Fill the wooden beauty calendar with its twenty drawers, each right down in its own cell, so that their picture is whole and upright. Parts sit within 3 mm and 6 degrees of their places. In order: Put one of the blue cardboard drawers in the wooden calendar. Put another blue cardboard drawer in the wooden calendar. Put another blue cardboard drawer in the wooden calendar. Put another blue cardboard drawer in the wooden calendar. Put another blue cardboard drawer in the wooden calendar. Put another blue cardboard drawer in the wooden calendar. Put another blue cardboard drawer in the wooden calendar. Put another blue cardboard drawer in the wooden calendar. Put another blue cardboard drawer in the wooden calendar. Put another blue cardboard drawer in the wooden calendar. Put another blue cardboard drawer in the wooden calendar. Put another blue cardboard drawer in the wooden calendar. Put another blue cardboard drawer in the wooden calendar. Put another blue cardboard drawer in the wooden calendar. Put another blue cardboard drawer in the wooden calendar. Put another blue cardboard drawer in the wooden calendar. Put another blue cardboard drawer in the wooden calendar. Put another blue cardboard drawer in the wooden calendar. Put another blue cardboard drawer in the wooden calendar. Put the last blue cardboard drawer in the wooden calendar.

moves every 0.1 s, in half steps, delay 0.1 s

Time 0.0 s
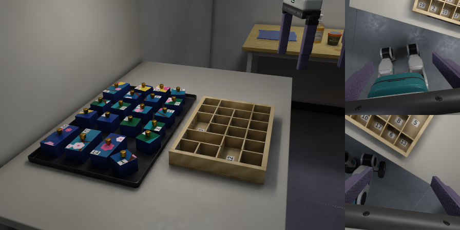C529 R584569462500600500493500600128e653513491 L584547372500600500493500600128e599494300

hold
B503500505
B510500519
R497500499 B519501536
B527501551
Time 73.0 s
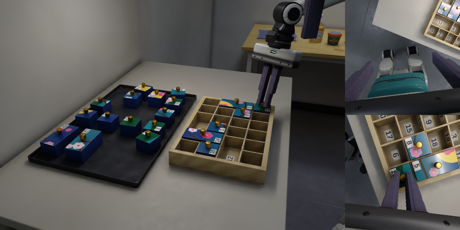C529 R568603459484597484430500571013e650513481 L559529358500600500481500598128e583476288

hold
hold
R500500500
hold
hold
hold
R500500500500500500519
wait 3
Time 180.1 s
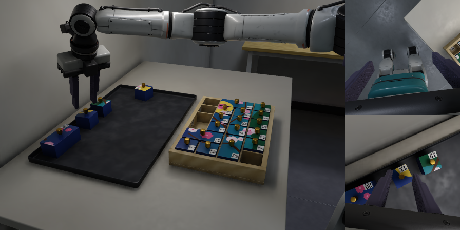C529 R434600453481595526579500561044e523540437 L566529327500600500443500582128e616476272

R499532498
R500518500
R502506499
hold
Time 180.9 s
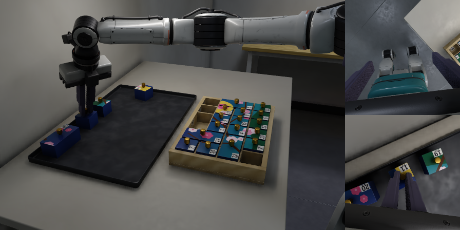C529 R435605453480594526579500561012e523542438 L566529327500600500443500582128e616476272

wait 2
R500482500499500498500
R501460502
R501430502500498500500
R503410501500492500500
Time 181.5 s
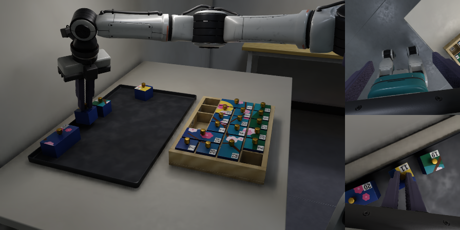C529 R435596453480595526579500561012e523539438 L566529327500600500443500582128e616476272

R506418503500474500500
R511442503500456500500
R519470501500444500500
R524488498500436500500
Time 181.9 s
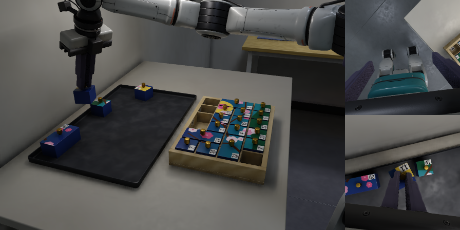C529 R437583454473594519558500582012e528535447 L566529327500600500443500582128e616476272

R529498496497432499500
R536500492497432499500
R543500491500432500500
R549500490500432500500
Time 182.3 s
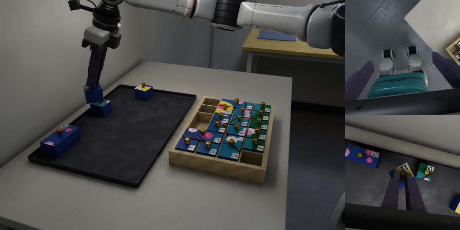C529 R445583452467594504510500600012e540533460 L566529327500600500443500582128e616476272

R555500489499432498500
R561498490499434498500e552482538
R569500493499434498500
R574500494499432498500
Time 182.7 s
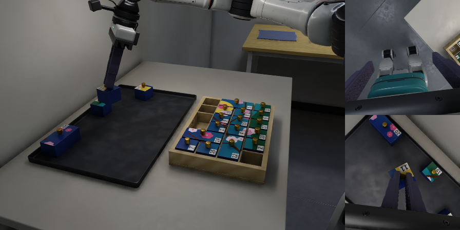C529 R458583450470595487461500592012e552528468 L566530327500600500443500582128e616476272

R580500498499432498500
R585500502500432500500
R590500507500432500500
R592498510499432498500e548498518
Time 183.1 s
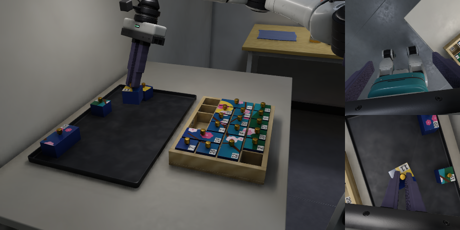C529 R476583451480594474421500561012e565524474 L566529327500600500443500582128e616476272

R594498515499434498500
R598500522500434500500
R599502529500434500500
R599500533499434498500
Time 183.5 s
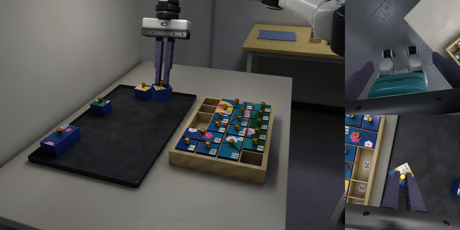C529 R497582455494594467401499516012e576523477 L566529327500600500443500582128e616476272

R599500540501434497500
R599500545502434499500
R597500550500436500500
R591504551500438500500
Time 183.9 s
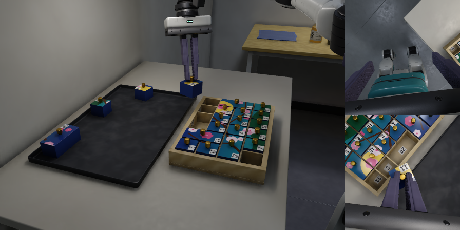C529 R519582465510594469405500467012e587523478 L566529327500600500443500582128e616476272

R572520546500450500500e531484499
R550536534500464500500e520484499
R526542520502480499500
R508540507
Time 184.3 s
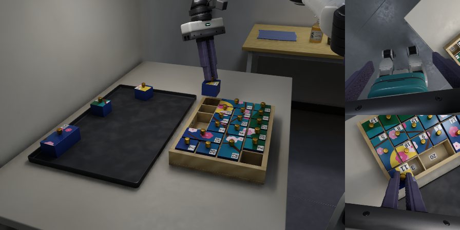C529 R531589472519594473418500442012e592521478 L566529327500600500443500582128e616476272

R500524500
hold
hold
R500500500
hold
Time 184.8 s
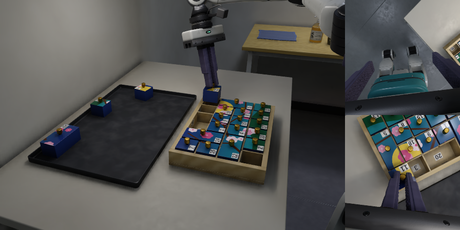C529 R531592472519595474419500442012e592522478 L566529327500600500443500582128e616476272

R500504500
R498508501
R499512503
R501512502498500501500
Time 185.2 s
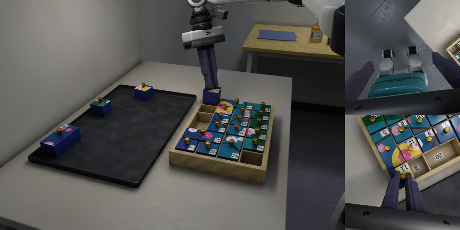C529 R531594472519595474419500442012e592522478 L566529327500600500443500582128e616476272

R500512500
R500510500
R500510500
R500512500
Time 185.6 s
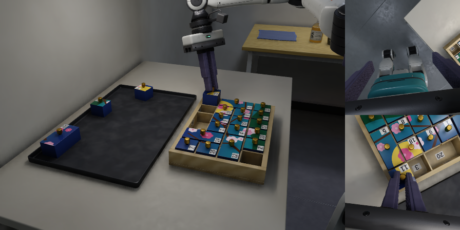C529 R531596472519594473419499442012e592523478 L566529327500600500443500582128e616476272

R500512500
R500512500
R500510500
R500510500
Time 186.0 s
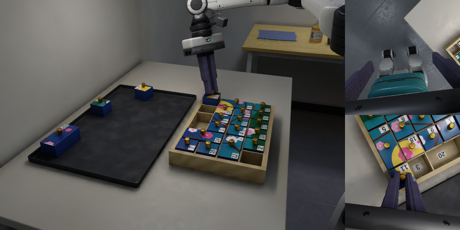C529 R531599472519594473419499442012e592523479 L566529327500600500443500582128e616476272

R500512500
R500512500
R500510500
R500510500
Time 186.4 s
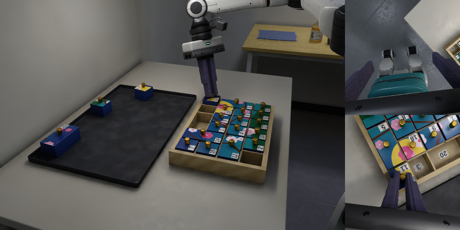C529 R531601472519594473419499442012e591524479 L566529327500600500443500582128e616476272

R500512500
R500512500
hold
hold
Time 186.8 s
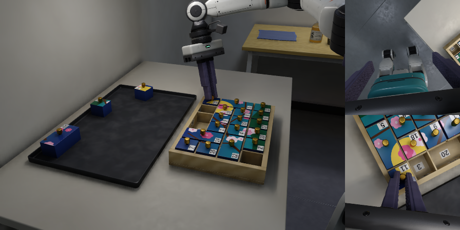C529 R531603472519594473419499442012e591524479 L566530327500600500443500582128e616476272

R500500500
hold
hold
hold
R500500500500500500520
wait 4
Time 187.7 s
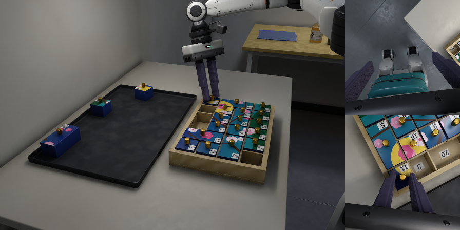C529 R531603472519594473419499442032e591524479 L566529327500600500443500582128e616476272

hold
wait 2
R500484500
R498466501500502500500
R488450499502510499500
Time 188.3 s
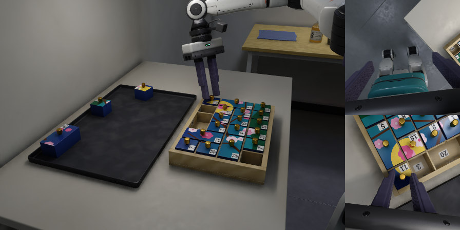C529 R531600472519594473418499442032e591523479 L566529327500600500443500582128e616476272

R471446497502522499512
R448462496503540501500
R431484498504556503500
R423496505505564502500
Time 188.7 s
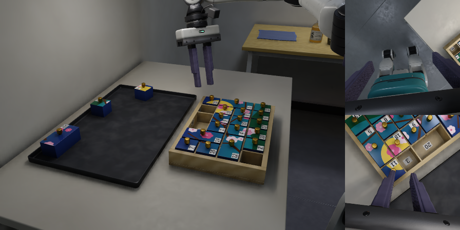C529 R520591472510595471405500468032e588522478 L566529327500600500443500582128e616476272

R420500511505566502500
R421502517505566502500
R425502522506568499500
R428500527506568499500
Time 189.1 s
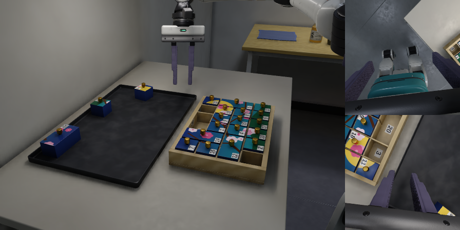C529 R506592475497596473401500511044e582522478 L566529327500600500443500582128e616476272

R433500531506566499500
R439500535506566499500
R443502537506568499500
R448500539505568497500
